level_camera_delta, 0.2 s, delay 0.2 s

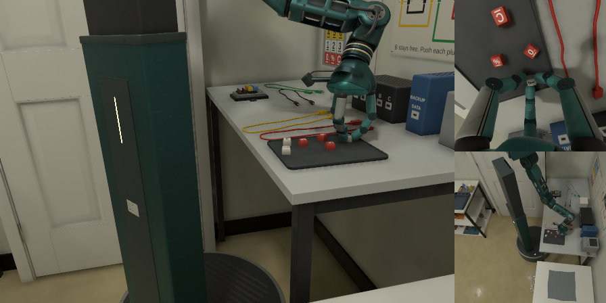R 259 246 729, 0 100 0, 68 0 73, 16, tips 0 -16 153, 15 9 153, -14 8 153. Base. Camera 269, -2 36 93, 100 4 0

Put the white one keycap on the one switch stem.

R500488500500500500484t500504498i497499498m503498498 B500500500
